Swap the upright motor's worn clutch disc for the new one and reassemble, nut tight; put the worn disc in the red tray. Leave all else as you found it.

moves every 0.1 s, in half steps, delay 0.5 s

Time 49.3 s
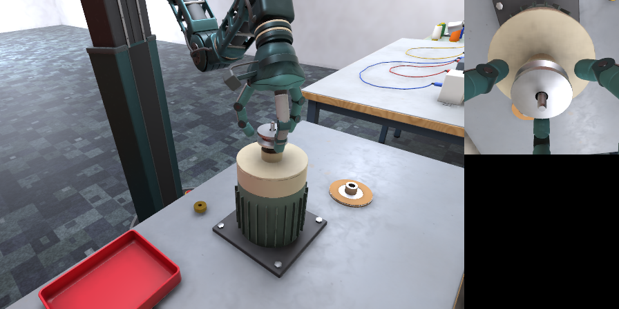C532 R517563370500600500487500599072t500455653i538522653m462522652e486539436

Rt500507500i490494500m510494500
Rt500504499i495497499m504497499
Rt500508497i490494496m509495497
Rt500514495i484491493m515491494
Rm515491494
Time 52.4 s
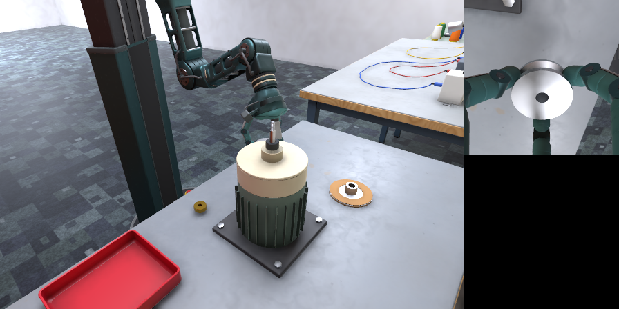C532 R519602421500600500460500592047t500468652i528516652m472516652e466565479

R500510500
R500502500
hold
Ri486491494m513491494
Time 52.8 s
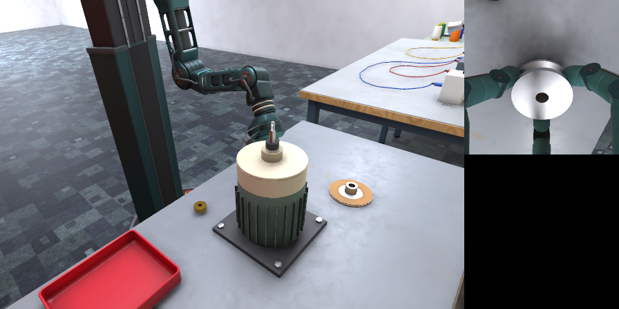C532 R519619424500600500458500591047t500468652i528516652m472516652e462566483

Ri487491495m513491495
R500502500500498500500t500505499i494496498m506496498
Rt500499500i500500501m500500501
R500500500500498500500i501500500m499500500
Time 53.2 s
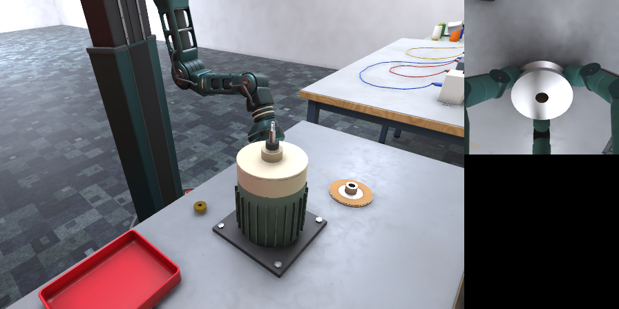C532 R519621424500600500458500591047t500468652i527516652m472516652e462566483

R499500502500498500500t500498500i501501500m499501500
Rt500498500i502501500m498501500
Rt500497500i503502500m497502500
R500492500500502500500t500490500i509505500m491505500
R500480500i509505500
R501456498500502500500
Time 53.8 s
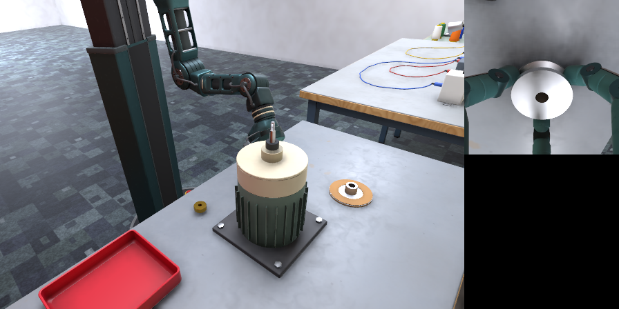C532 R520621424500600500457500590050t500467652i529517652m471517652e462566483

R500434496
R500416489500502500500
R499406482500504500500
R499402471502506501500
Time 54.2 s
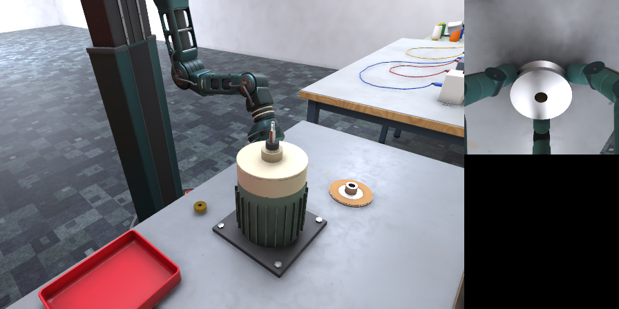C532 R519621425500600500457500590058t500462652i532519652m468519652e462566484

R498402458502508501500
R499402450500508500500
R498402447499510502500
R498400449499510502500
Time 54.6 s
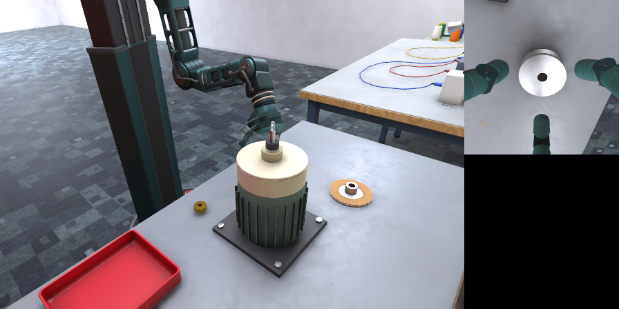C532 R519611424500600500458500591072t500456652i539522652m462522652e463566482

R498402449500510500500
R497404445500510500500
R497408440502510501500
R496414431502510501500
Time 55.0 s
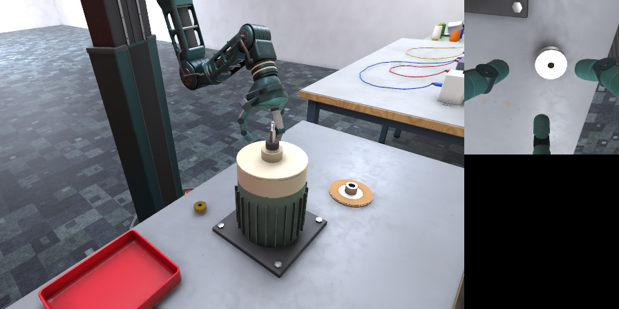C532 R519591417500600500462500593072t500456652i539522652m462522652e471563473

R498422423500512500500
R497434414499514502500
R495450404499514502500
R495470404498512499500
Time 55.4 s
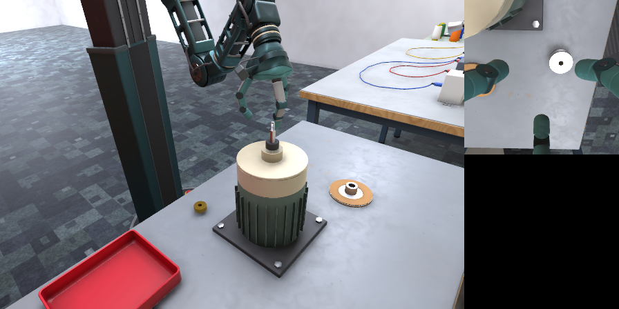C532 R519568405501600500470501595072t500456652i539522652m462522652e481555458

R495492413498510499500
R498520436498508499500
R499548465498506499500
R501570487
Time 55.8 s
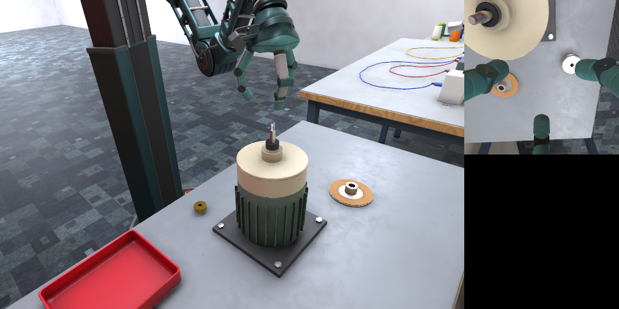C532 R518551389500600500478500598072t500456652i539522652m462522652e488543442

R501580498
R500572500
R500552500
R500528500
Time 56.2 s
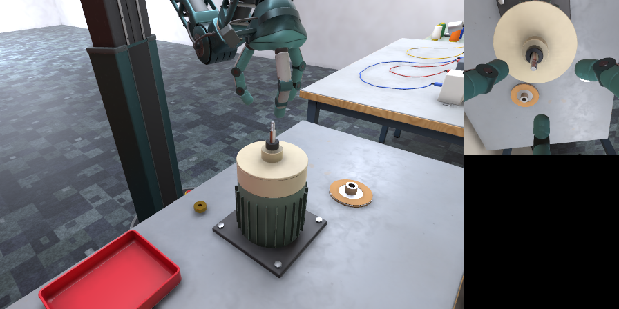C532 R517549372500600501486499599072t500456652i539522652m462522652e489534432

hold
hold
hold
hold
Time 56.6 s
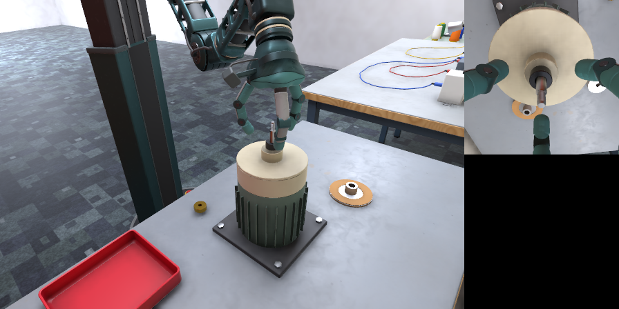C532 R517562370500600500487500599072t500456652i539522652m462522652e486539436

Rt500506500i495497500m505497500
Rt500512500i490494500m510494500
Rt500512500i490494500
Rt500512500i490494500m510494500
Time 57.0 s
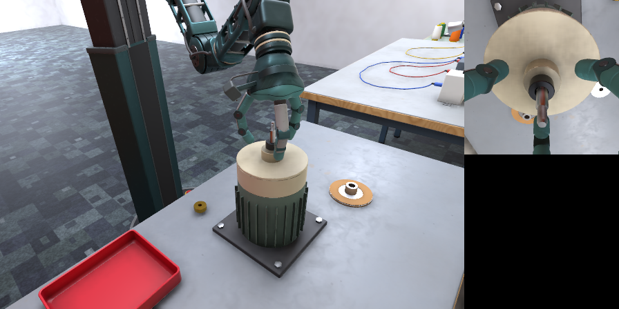C532 R517567370500600500487500599072t500456652i539522652m462522652e485541437

Rt500512500i490494500m510494500
Rt500512500i490494500m510494500
Rt500512500i490494500m510494500
Rt500505500i490494500m510494500
Rt500505500i496498500m504498500
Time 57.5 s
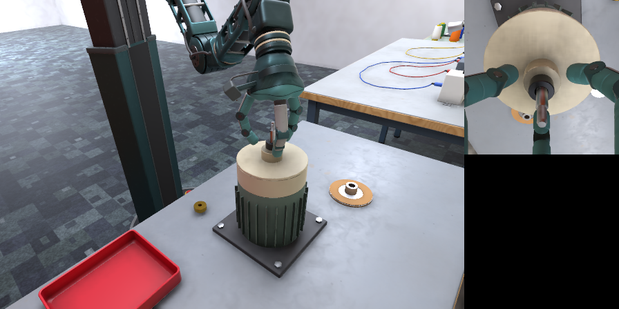C532 R517567370500600500487500599054t500466652i531518652m469518652e485541437

Rt500502499m501500499
Rt500506497i494497496m506497496
Rt500510495i489493494m511493494
Rt500512495i486492492m514492493
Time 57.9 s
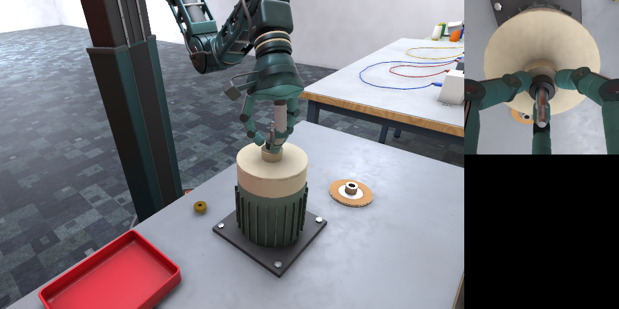C532 R517567370500600500487500599025t500481653i519511653m481511652e485541437

hold
R499492502
R499478502
R499454502
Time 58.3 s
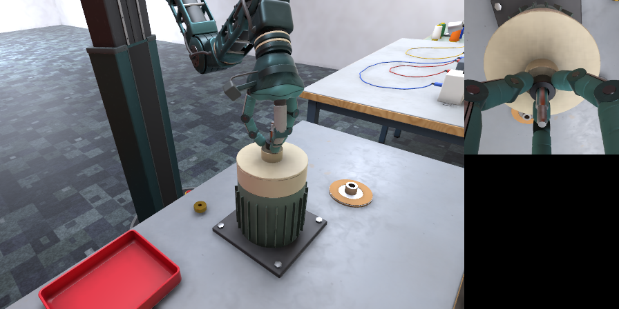C532 R517567370500600500487500599023t500482653i518510653m482510652e485541437

R501432503
R498422506
R494424510
R478446526
